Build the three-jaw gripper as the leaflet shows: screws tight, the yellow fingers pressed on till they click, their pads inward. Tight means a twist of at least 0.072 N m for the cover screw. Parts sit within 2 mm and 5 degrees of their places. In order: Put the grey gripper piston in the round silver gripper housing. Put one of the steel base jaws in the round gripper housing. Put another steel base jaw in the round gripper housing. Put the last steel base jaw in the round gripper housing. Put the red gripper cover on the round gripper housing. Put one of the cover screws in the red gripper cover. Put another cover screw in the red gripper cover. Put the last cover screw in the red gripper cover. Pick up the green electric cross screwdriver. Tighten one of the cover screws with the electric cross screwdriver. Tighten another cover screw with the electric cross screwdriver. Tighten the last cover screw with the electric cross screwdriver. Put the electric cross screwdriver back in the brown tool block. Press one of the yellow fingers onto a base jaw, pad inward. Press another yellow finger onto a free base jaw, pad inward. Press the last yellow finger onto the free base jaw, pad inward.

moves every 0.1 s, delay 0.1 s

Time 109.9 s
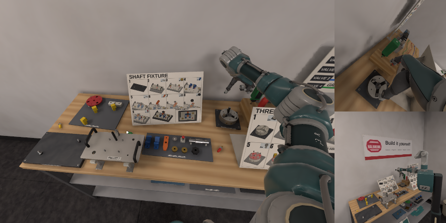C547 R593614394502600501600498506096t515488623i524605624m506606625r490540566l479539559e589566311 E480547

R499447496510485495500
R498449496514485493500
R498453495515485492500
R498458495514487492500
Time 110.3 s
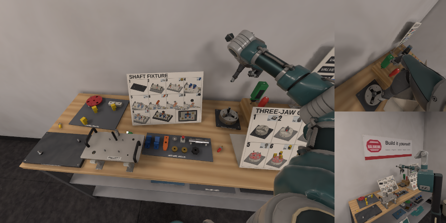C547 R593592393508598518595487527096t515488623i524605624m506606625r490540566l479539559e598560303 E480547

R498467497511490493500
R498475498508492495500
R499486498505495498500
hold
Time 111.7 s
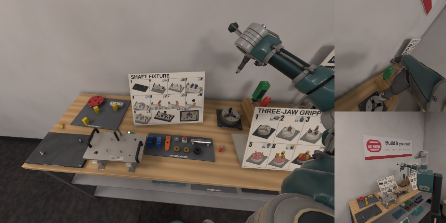C547 R592579393512593534589474538096t515488623i524605624m506606625r490540566l479539559e604557296 E480547

R499499498 B516533501
B518538500
B520543500
B522547500
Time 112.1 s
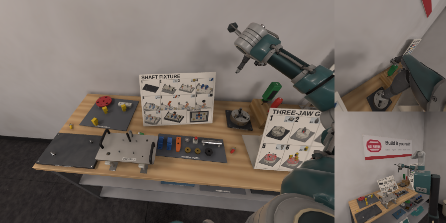C547 R592579393513593534589474538096t515488623i524605624m506606625r490540566l479539559e604557296 E480547

B524551501
B526555501
B528558501
B529561501
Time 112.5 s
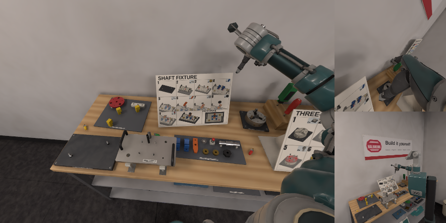C547 R592579393513593534589474538096t515488623i524605624m506606625r490540566l479539559e604557296 E480547

B530563501
R500499498 B531565501
B532566500
B532568500
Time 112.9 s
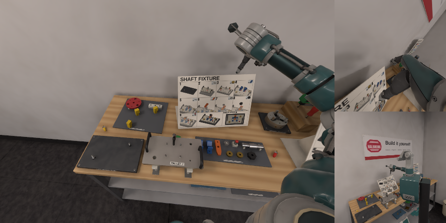C547 R593579393513593534589474538096t515488623i524605624m506606625r490540566l479539559e604557296 E480547

B532568501
B532568501
B532568501
B532567500
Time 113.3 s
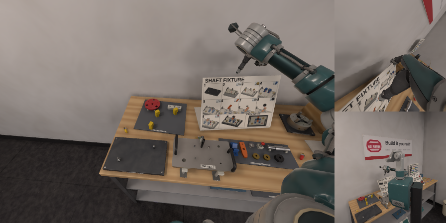C547 R593579393513593534589474538096t515488623i524605624m506606625r490540566l479539559e601557296 E480547

B531565501
B530563501
B528561501
B527558500
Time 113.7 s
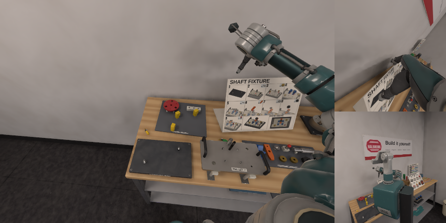C547 R593579393513593534589474538096t515488623i524605624m506606625r490540566l479539559e605557295 E480547

B526555500
B525551501
B522547501
B520542501
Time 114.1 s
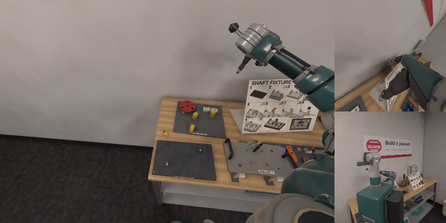C547 R593579393513593534589474538096t515488623i524605624m506606625r490540566l479539559e605557295 E480547

B518538500
B516533500
B513528500
B510522500
